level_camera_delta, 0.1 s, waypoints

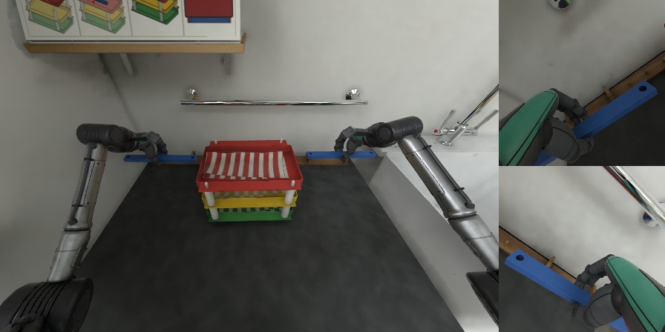R 331 384 473, -1 99 15, 1 -15 99, 19, tips 15 28 124, 24 62 126, 6 63 125, -10 42 56, -22 41 51. L -314 386 451, 1 99 14, 0 14 -99, 19, tips 15 -28 124, 24 -63 126, 6 -62 125, -10 -43 56, -22 -42 51. Base. Head 0 33. Camera 511, 0 69 73, 100 0 0

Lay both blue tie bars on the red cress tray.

R488484482500500500486t501514496i499492498m500493498r500500500l501499500 L510485470502500500485t503485496i498510497m500506498r500500500l500500500 B499500500 E502500
